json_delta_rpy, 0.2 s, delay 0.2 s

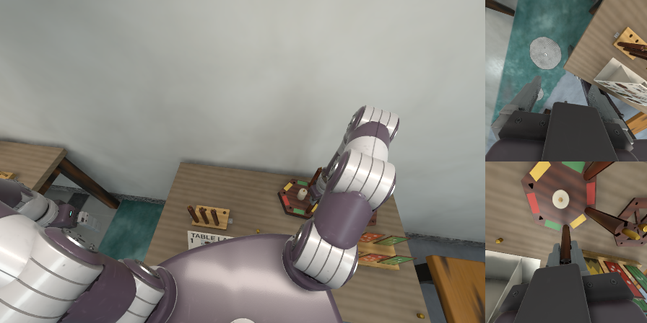R 307 -404 172, 0 -1 -100, 9 -100 1, 21. L 280 420 406, -1 -1 -100, 0 -100 1, 94. Base. Camera 11 -15 1019, 55 -12 -83, -21 -98 0

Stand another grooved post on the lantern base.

{"right": {"grip": 0.36}}
